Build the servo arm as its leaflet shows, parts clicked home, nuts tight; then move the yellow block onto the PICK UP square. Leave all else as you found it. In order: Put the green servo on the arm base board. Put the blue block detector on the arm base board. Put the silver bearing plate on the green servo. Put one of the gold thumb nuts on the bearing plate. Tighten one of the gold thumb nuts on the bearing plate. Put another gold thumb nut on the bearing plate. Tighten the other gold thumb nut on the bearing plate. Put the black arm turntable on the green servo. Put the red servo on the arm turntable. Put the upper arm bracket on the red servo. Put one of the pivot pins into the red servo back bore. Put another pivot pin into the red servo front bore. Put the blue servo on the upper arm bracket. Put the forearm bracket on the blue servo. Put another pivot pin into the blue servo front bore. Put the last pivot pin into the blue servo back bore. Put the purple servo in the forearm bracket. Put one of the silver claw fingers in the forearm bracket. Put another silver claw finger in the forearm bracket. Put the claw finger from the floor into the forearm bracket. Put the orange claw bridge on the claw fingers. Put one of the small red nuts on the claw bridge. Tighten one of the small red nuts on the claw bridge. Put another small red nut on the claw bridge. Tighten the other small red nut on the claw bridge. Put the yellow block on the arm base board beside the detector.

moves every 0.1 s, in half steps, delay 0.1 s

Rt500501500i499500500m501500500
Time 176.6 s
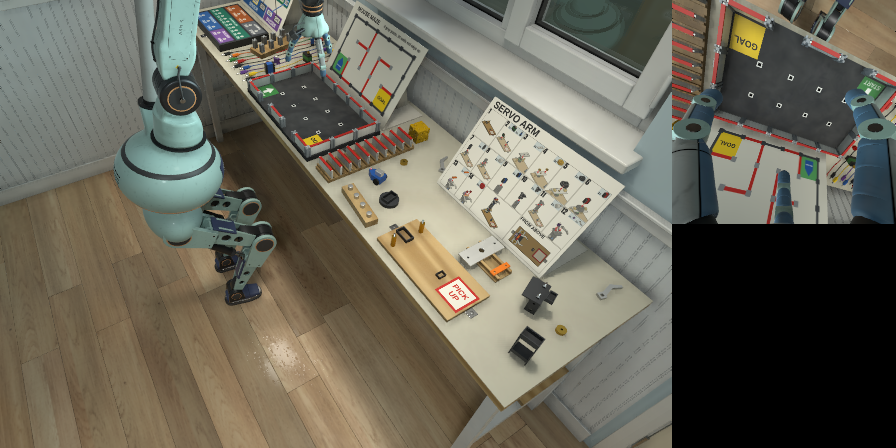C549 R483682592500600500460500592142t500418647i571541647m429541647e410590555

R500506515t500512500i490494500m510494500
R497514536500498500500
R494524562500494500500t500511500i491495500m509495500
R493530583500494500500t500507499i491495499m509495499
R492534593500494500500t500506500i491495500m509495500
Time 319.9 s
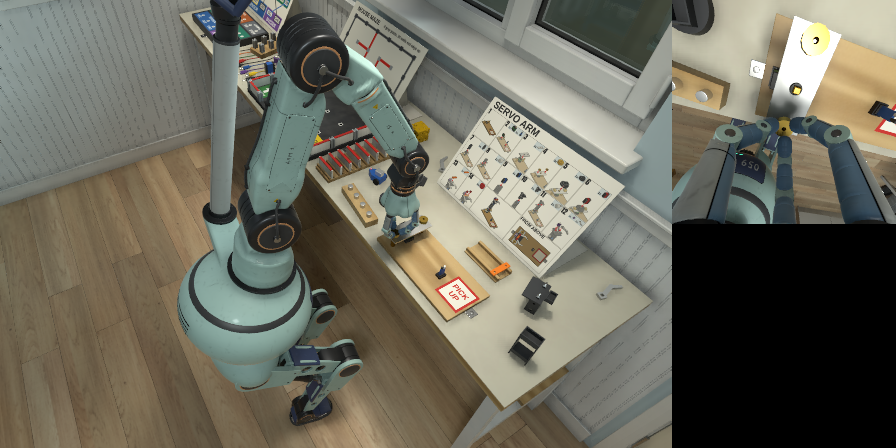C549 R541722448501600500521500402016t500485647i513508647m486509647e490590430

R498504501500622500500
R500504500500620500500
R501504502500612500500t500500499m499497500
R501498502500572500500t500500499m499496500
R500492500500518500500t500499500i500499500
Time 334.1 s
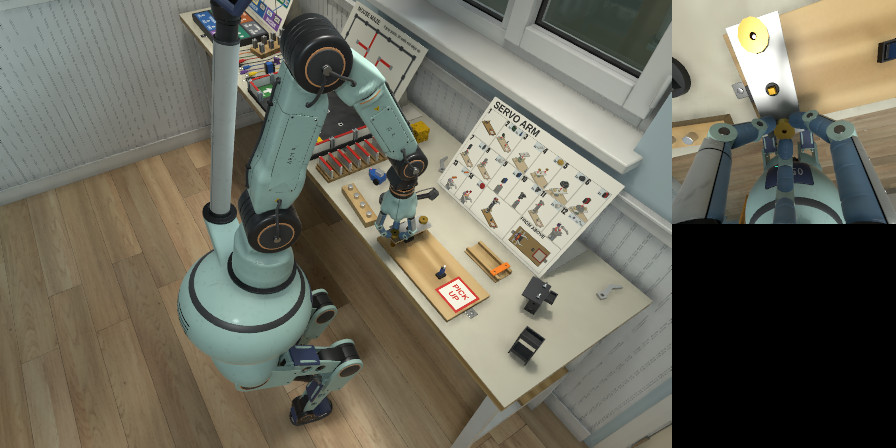C549 R541723448501600500476500403023t500480646i520505646m486511646e491590431

hold
Rt500499500i501503500m497501500
Rt500498500i500504500m495499501
Ri499505501m495499502
Rt500498501m496499502
Rm497499501
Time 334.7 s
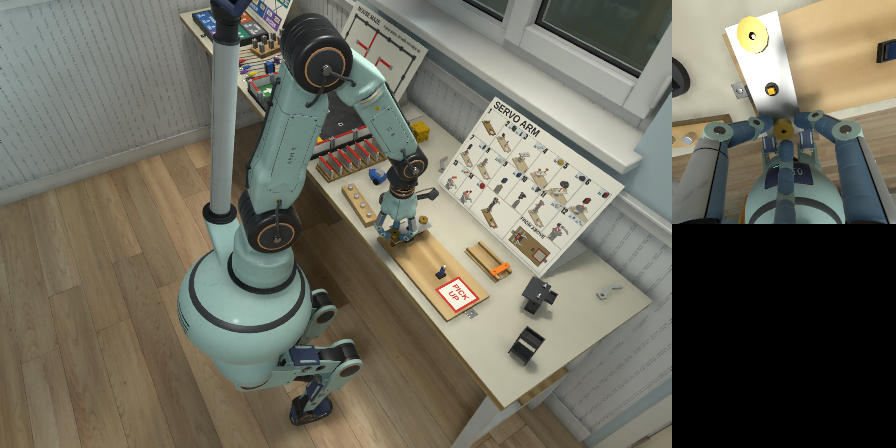C549 R541723448501600500476500403030t500477646i522509646m483513645e491590431

Ri500501500
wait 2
Rt500511500i490495500m509494500
Rt500506498i493496497m507496497
Rt500504500i497499500m504498500
Ri499500500m502499500
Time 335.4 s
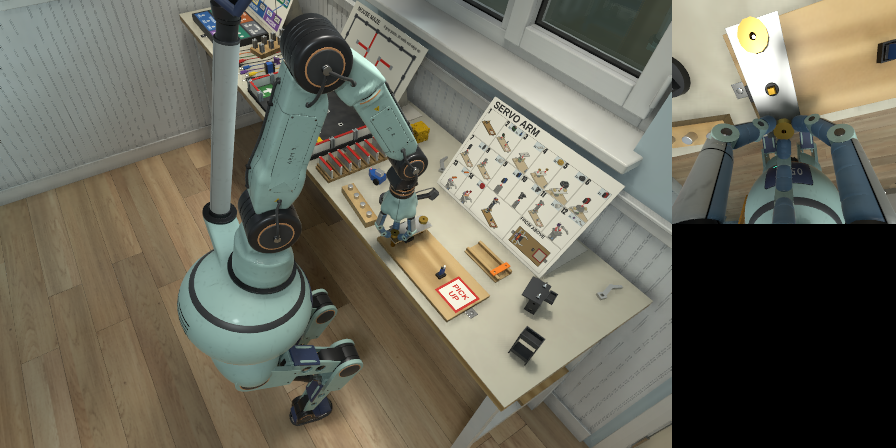C549 R541723448501600500476500403022t500481647i517509646m484509646e491590431

R500500500t500511496i489494495m510494495
Rt500519491i478488488m521488488
Ri479488487m520488487
Rt500516492i481489489m519489489
R500500500500508500500m519489488
R500500500500522500500
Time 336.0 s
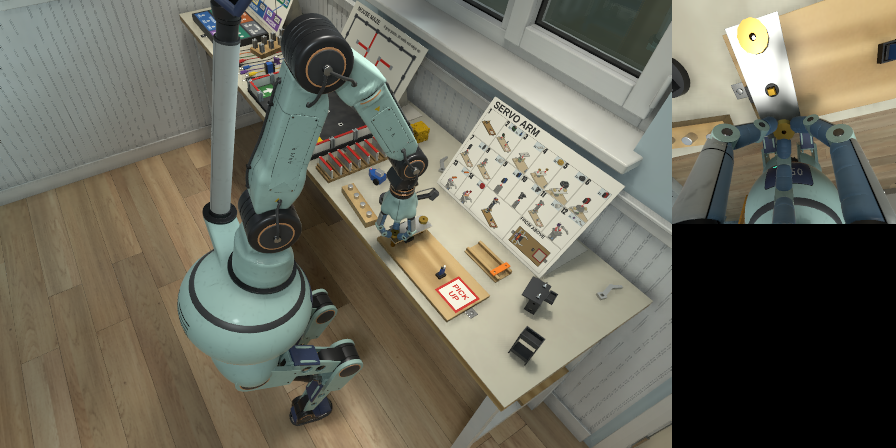C549 R541724448501600500476500403018t500483646i515508646m486508646e492591431

R500500500500540500500i481490489
R500500500500556500500
R500498500500566500500i479493489m517487489
R500498500498568501500t500517491i475494487m518483487
R500500500498558501500t500519490i472493485m519480485
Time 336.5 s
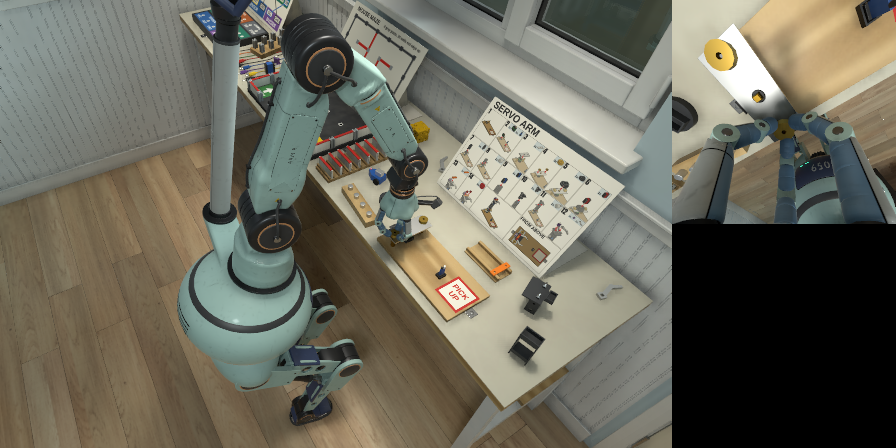C549 R541724448501600500439500421018t500483646i517505646m489512645e492591431

R500500500500544500500t500522488i470493482m519477483
R499498498500528500500m517475483
R499498498500514500500i469495482m515473483
Rt500512495i485496493m510486493
Rt500499500i502501501m501500500
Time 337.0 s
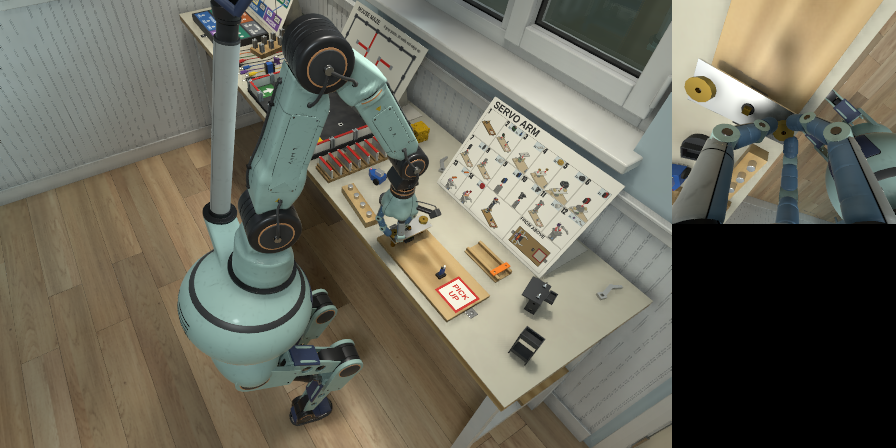C549 R541724448501600499416500446017t500483646i515503645m492515645e492591431

Rt500498500i504502501m499501500
Rt500496500i505504501m497502500
Rt500495500i505506500m493500500
R500500500t500494500i504507501m491501501
Rt500497500i502506500m491497501
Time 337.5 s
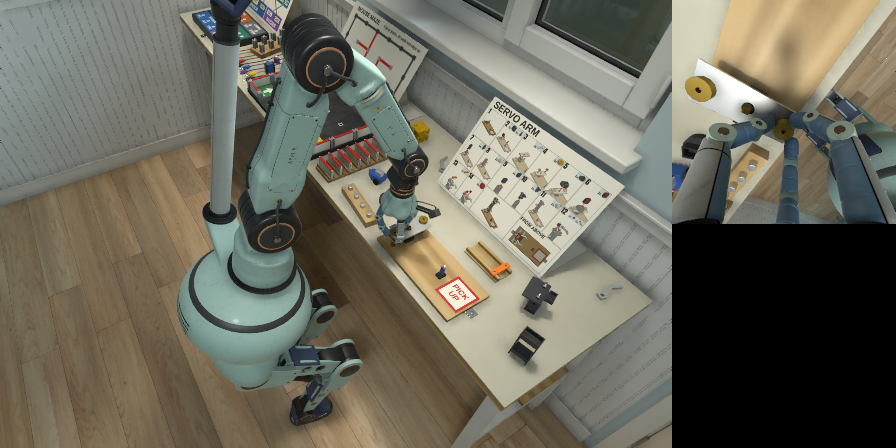C549 R541723448501600499415500447024t500479647i519505646m490517645e492591431

Rm494497501
Ri499502500m496496500
Rm498498500
hold
hold
R500482500
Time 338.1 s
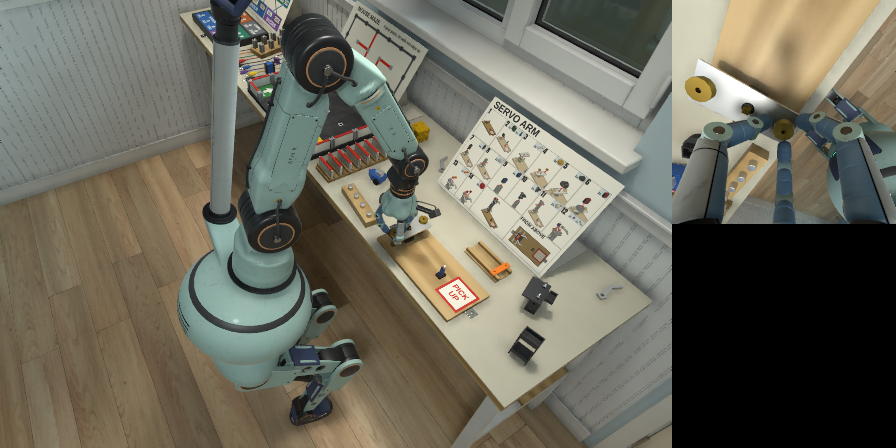C549 R541724448501600499415500447033t500475647i521512646m479512646e492591431

R500462500
R499456504500496500500
R500464515500488500500t500494500i505504500m494503500
R501482533500474500500t500492500i507505500m493504500
R501500549501460502500i507504500
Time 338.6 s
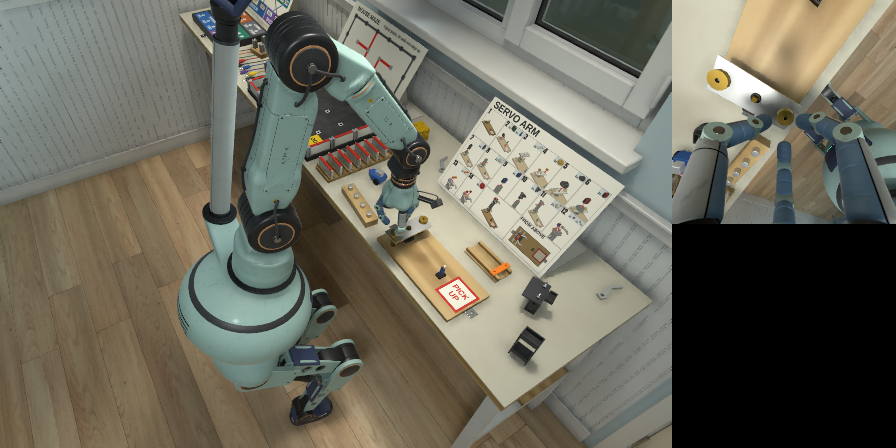C549 R541715449501600499418500443034t500475647i522512646m478513646e485589428

R502512568501446502500
R502516582500434500500
R501516589502428499500
R499516589502426499500
R499516587502428499500
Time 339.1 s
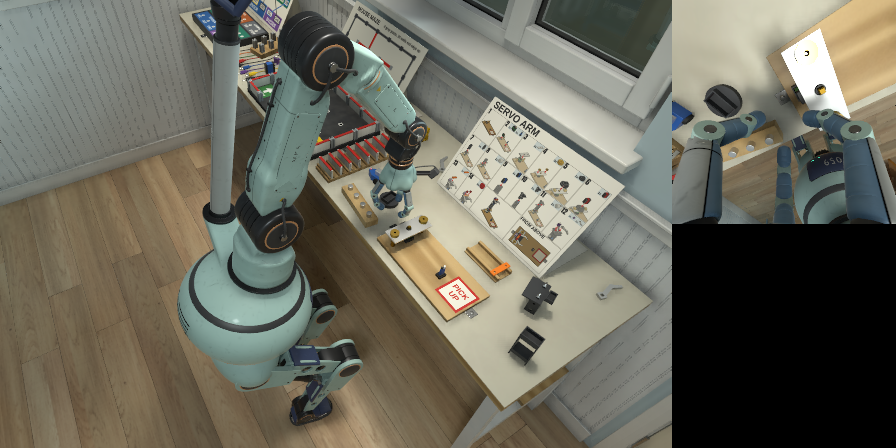C549 R541718468501600499458499409049t500468647i528516646m472516646e492591434

R501516587502430501500
R501514574502440501500
R501512556502454499500
R501518533502470499500
R500522516502486499500
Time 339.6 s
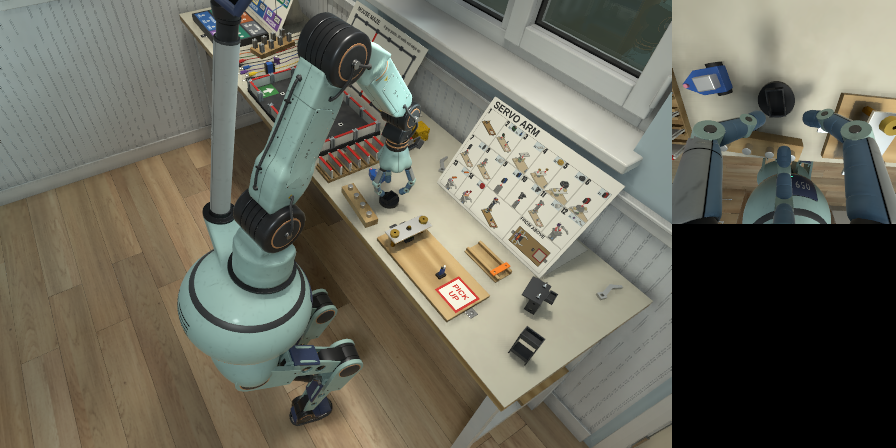C549 R541722489501600500516499401049t500468647i529516646m472516646e499596444

R500516506
hold
hold
hold
hold
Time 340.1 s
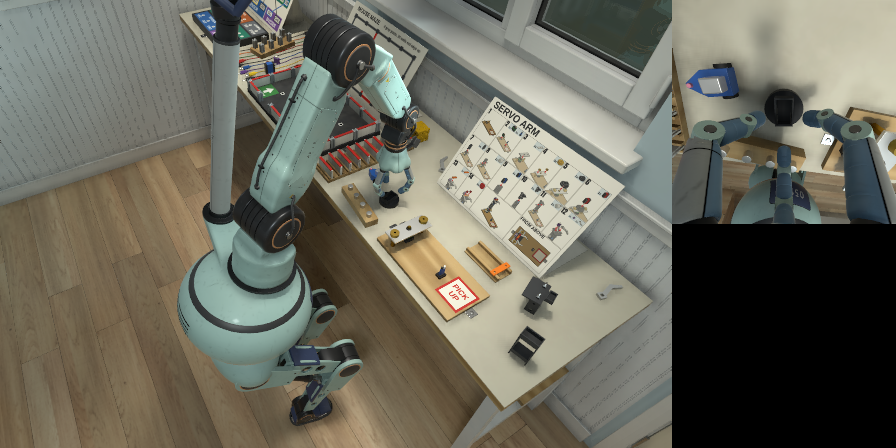C549 R541725492501600500523500403049t500468647i529516646m472516646e501598447

R500516500
R500530500
R502536499
R502536499
R501528502500498500500
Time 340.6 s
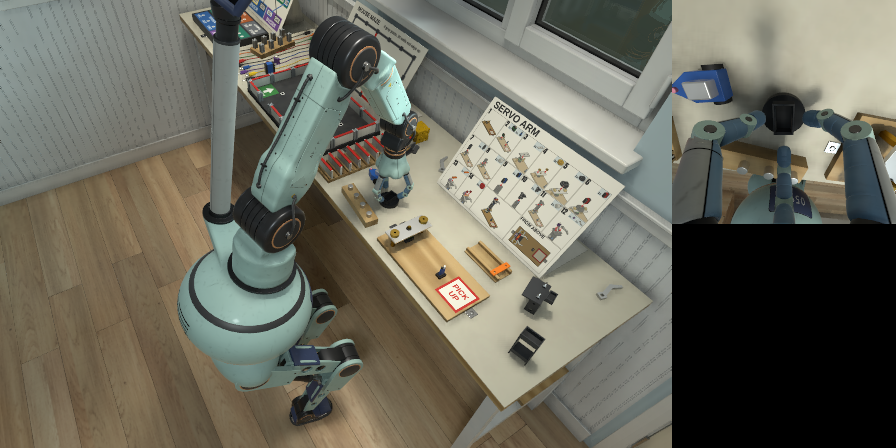C549 R541730491501600500522500403049t500468647i529516646m472516646e504600449

R500520500
R500510500500500500500
hold
hold
Rt500506500i495497500m504497500
Rt500512500i490494500m510494500
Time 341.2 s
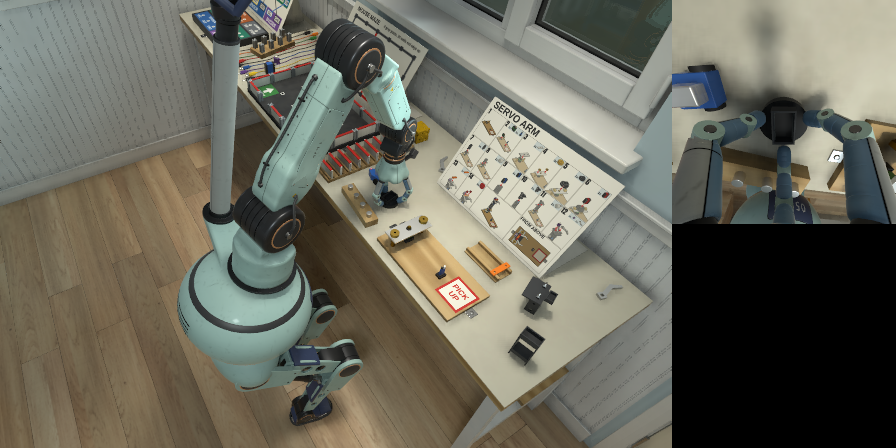C549 R541735492501600500523500403049t500468647i529516646m472516646e506602452

Rt500512500i498499500
Rt500502499i498498499m502499500
Rt500505497i494495497m503498498
Rt500507496i489492496m507495496
Ri488492496m508495496
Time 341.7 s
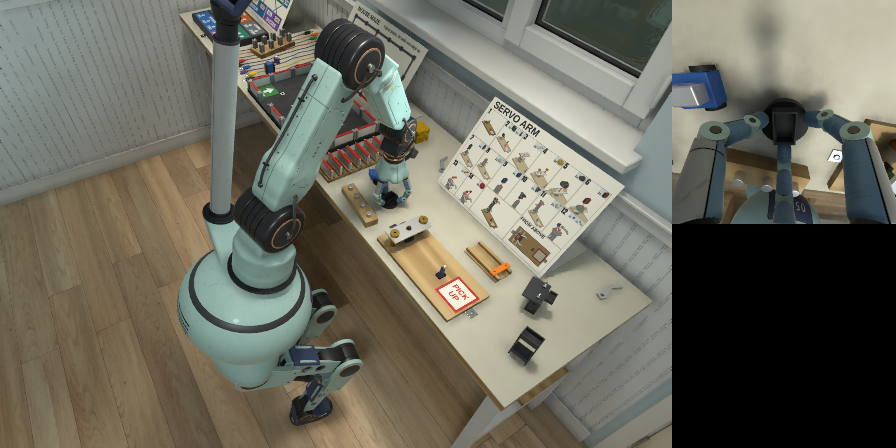C549 R541734491501600500523500403043t500471647i528517647m477514647e506602451

hold
hold
R500484500
R500464500
R500446500
R501438496
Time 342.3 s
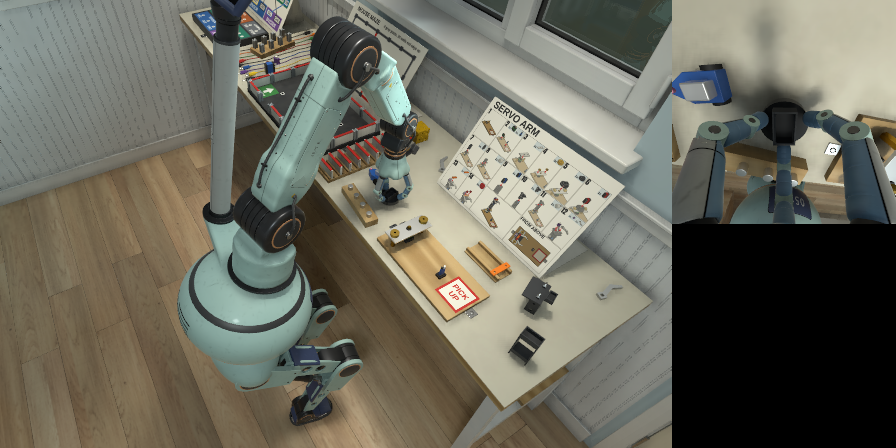C549 R541729491501600500523500403043t500471647i528517647m477513647e504600450

R505444480500504500500
R510456460500506500500
R514472436500510500500
R519482418500514500500
R522488411498514501500
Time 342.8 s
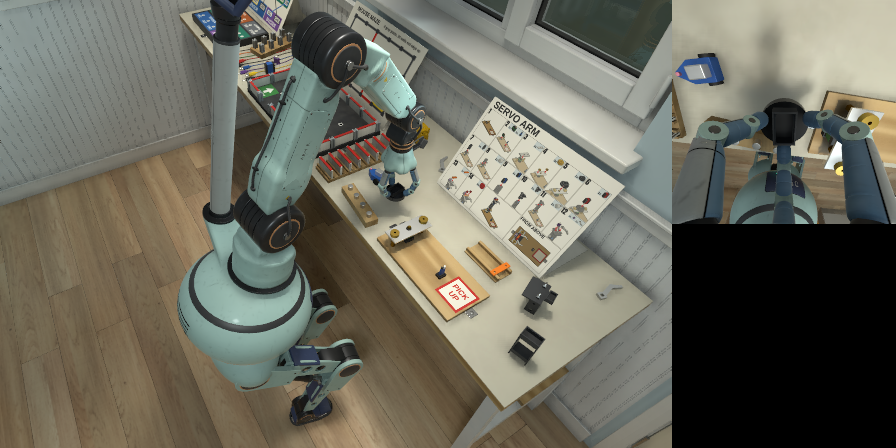C549 R543717481501600501517501401043t500471647i528517647m477513647e497594440

R523488409498514501500
R522490411498514501500
R519492418498514499500
R514496438499510498500
R510502462500506500500
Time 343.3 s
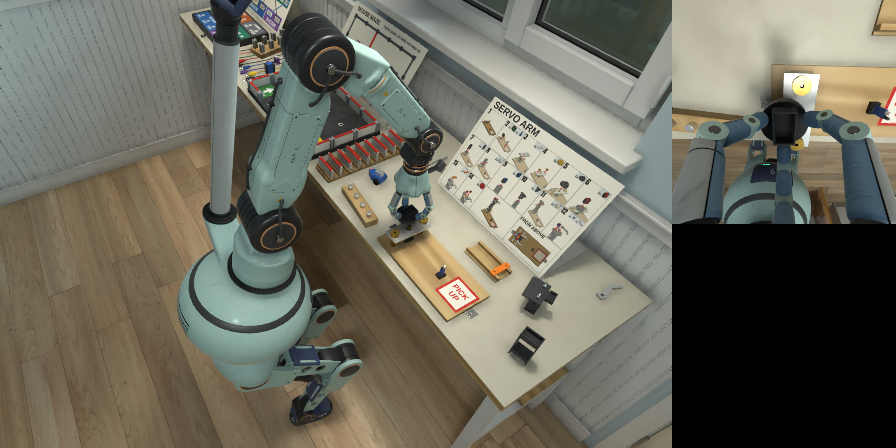C549 R549715459501600500505500400043t500471647i528517647m477513647e492591432

R505510482
R502514493
R499510498498500499500
R500504500
hold
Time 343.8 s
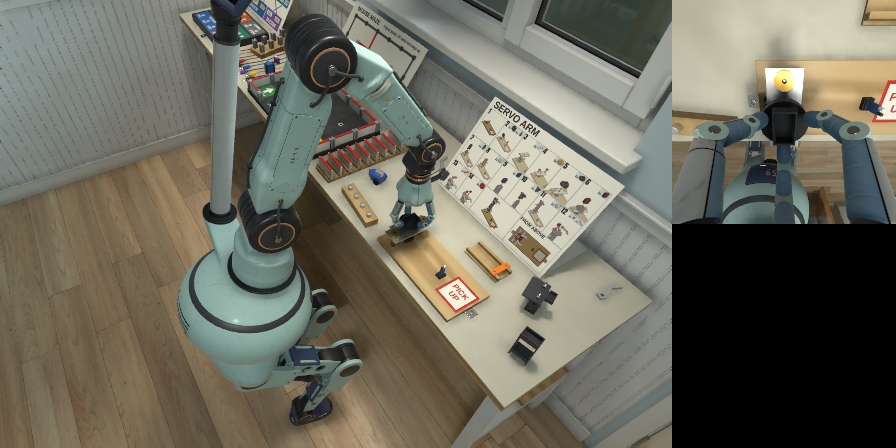C549 R550717454502600500502500400043t500471647i528517647m477513647e493591432

hold
hold
R500504500
R502508501500498500500
R502510501
R500512500
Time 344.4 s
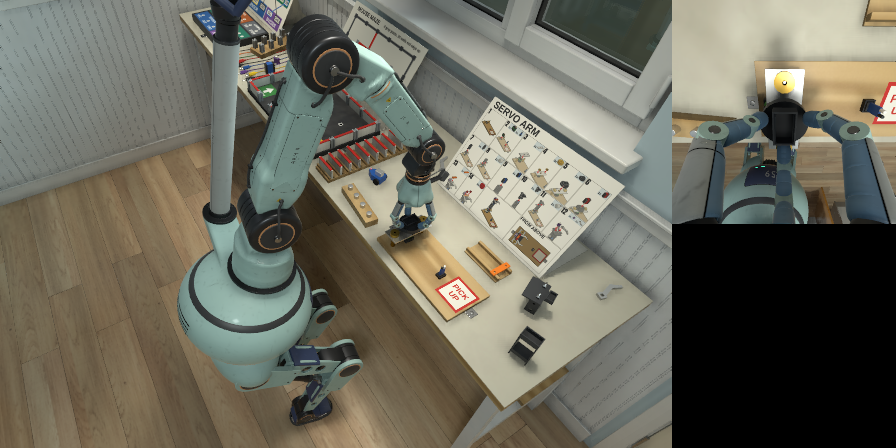C549 R551718454502600500503500400043t500471647i528517647m477513647e494591432

R500512500
R500512500
R500512500
R500510500
R500510500
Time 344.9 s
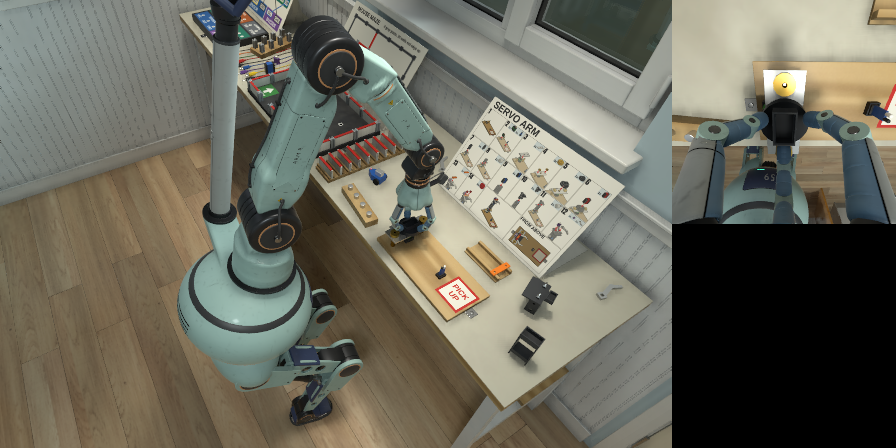C549 R551721454502600500503500400043t500471647i527517647m476513646e496592433

R500508500
R500502500
R500496500
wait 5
Ri490492496m507496497
Rt500504498i493495497m503498498
Rt500500499i498497499m499501500
Rt500498500i499498499m497502500
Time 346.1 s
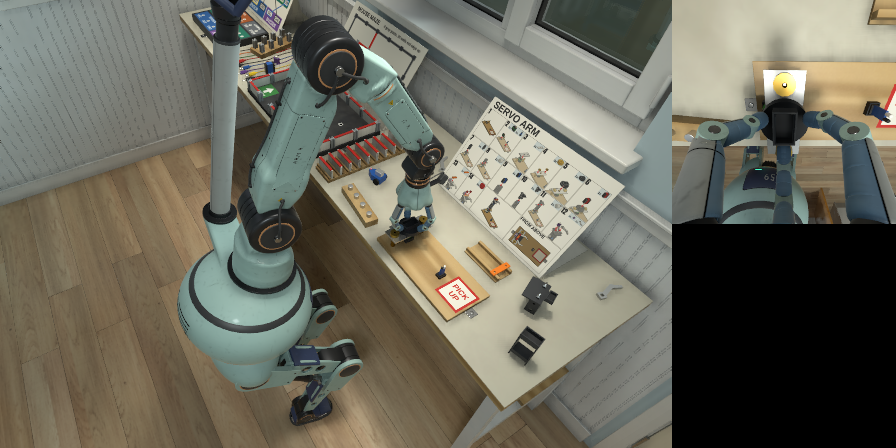C549 R551721454502600500503500400043t500471647i527517647m476513646e496592433

hold
hold
hold
R500482500
R501464502
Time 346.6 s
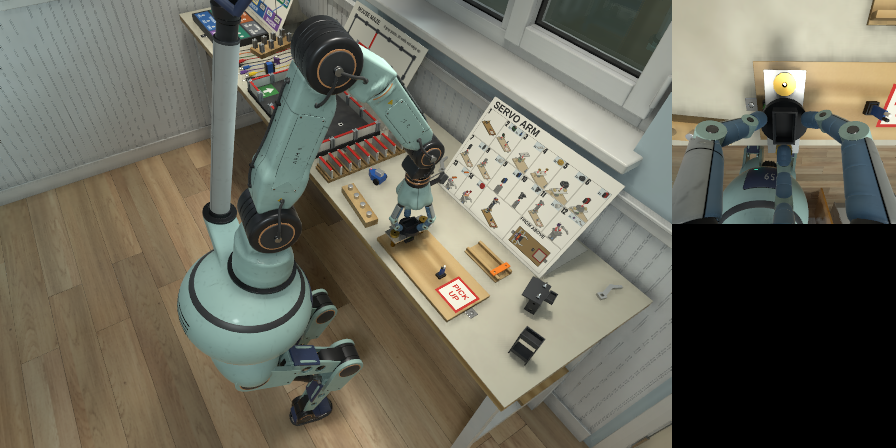C549 R551720454502600500503500400046t500469647i526516646m473515646e496592433

R499460504500498500500
R499464511500496500500t500501500
R500482529499488498500t500504499i496497499m504498499
R501498549497480497500t500502500i499499500m502499500
R500510570497472497500t500503499i496498499m504498499
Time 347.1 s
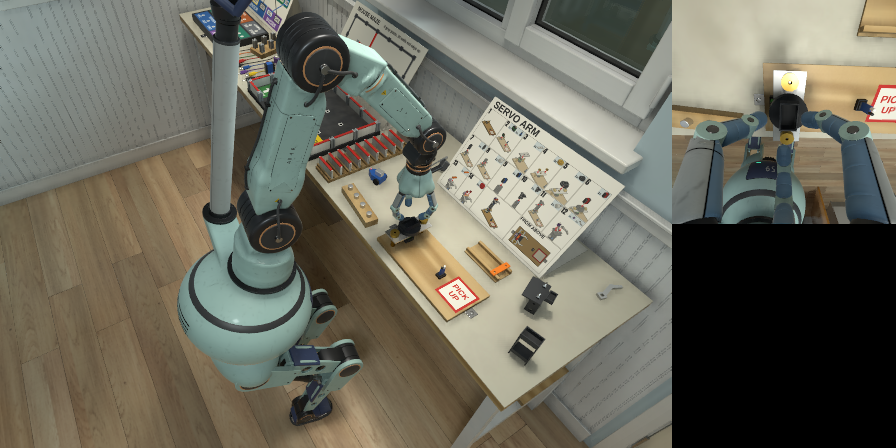C549 R550712457503600500508500400044t500470647i526515646m474515646e490590431

R500516585499468496500t500499500i501501500m499501500
R501518589498466494500i500500501m500500501
R501516587498466494500
R500512570499472496500
R499510550499480498500
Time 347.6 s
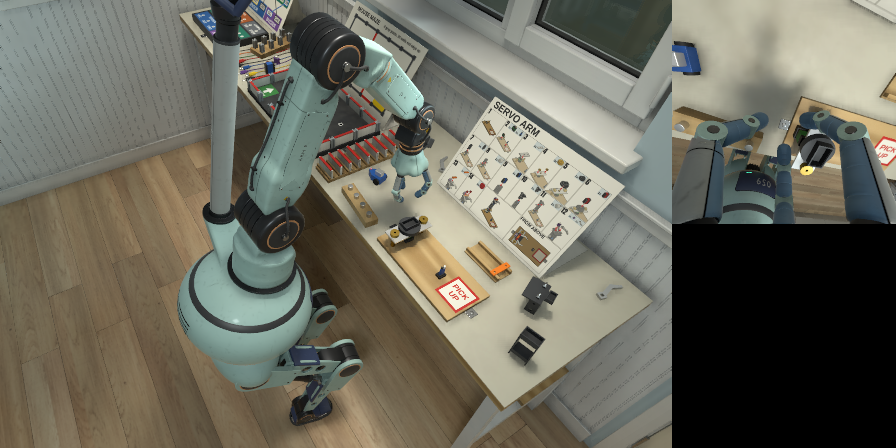C549 R551715479508600498536495407042t500471646i525514647m475514647e497594439

R499506525499490498500
R500502506
hold
hold
R500500500
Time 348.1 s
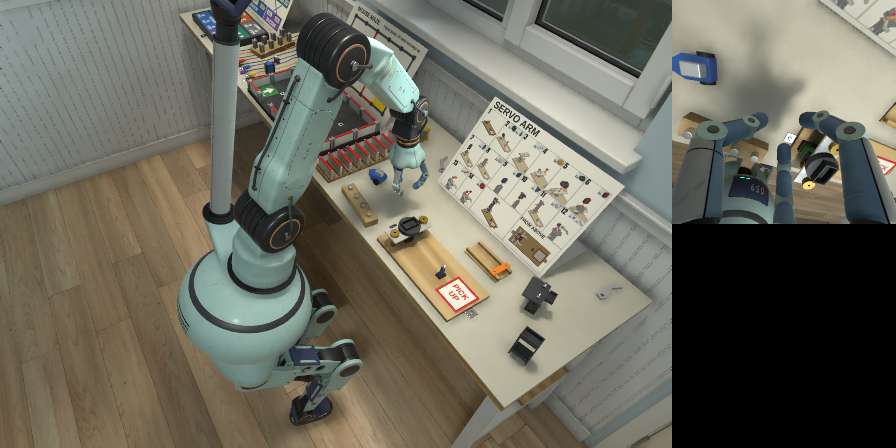C549 R550717486509600498545494411041t500471646i525514647m475514647e499595442

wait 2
B500502500
B500505500
B501508500
B501511500
B501514500
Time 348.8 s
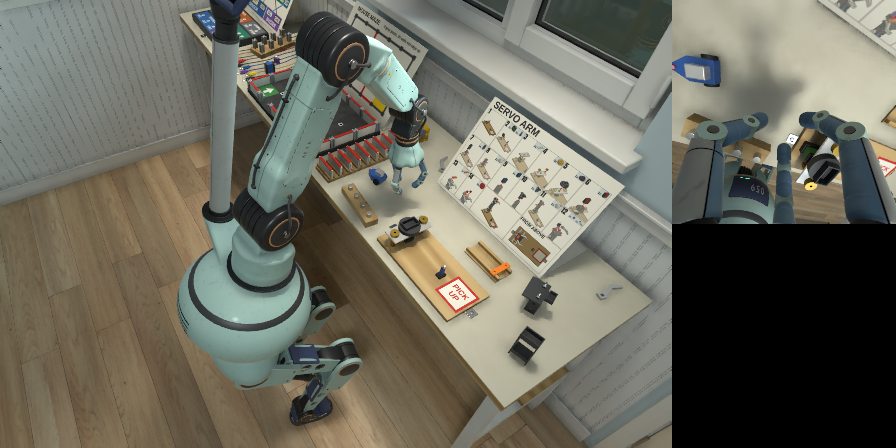C549 R550717487509600498545494411041t500471646i525514647m475514647e498595444

B501516500
B501518500
B502521500
B502523501
B502525501
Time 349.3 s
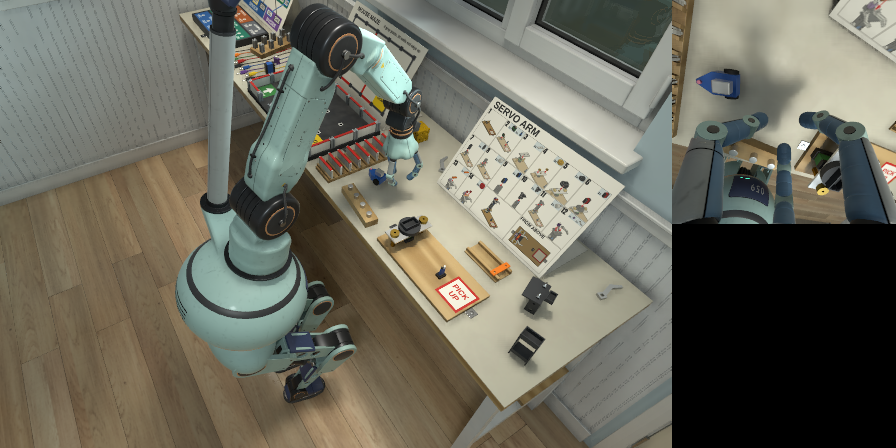C549 R547717495509600498545494411041t500471646i525514647m475514647e495595453

B502528500
B502530500
B502531500
B503532500
B503534500
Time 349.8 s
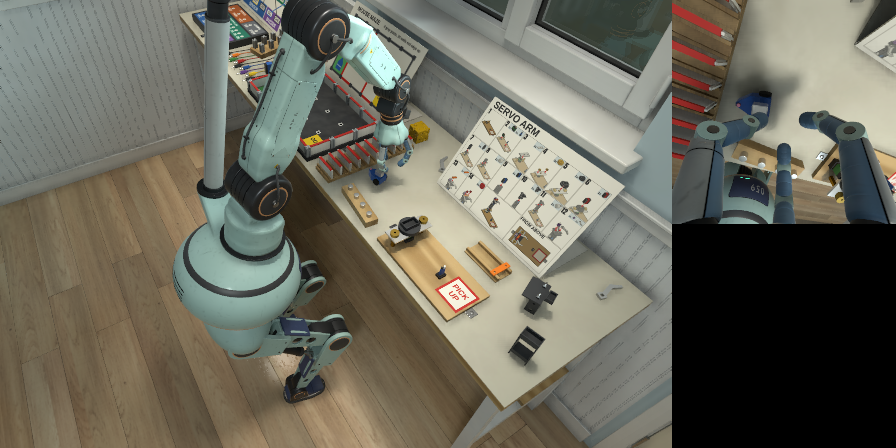C549 R541717511509600498545494411041t500471646i525514647m475514647e490595467

B503536501
B503537501
B503538500
B503538500
B503539500
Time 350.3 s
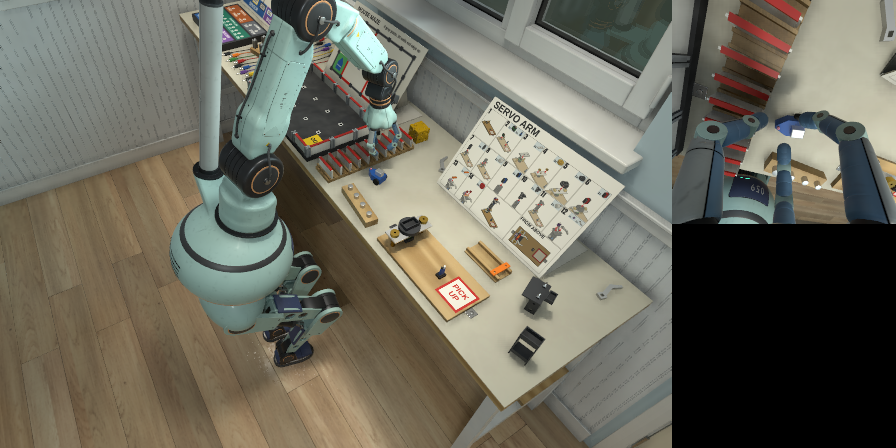C549 R535717530509600498545494411041t500471646i525514647m475514647e483595486

B503539500
B503540500
B503540501
B503539501
B503539500
